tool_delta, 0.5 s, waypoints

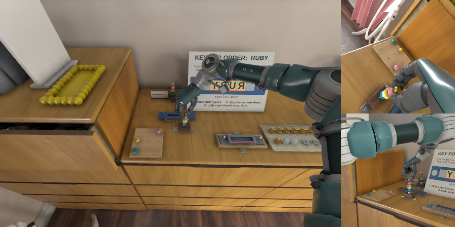R 64 439 424, 0 100 0, -94 0 -33, 8, tips 13 35 124, 24 57 126, 6 59 125, -10 42 56, -22 42 50. Base. Head 0 46. Camera 546, 0 72 70, 100 0 0

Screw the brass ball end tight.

R500500500500499539492t505509497i499495498m500495498r500501500l500500500 B500500500
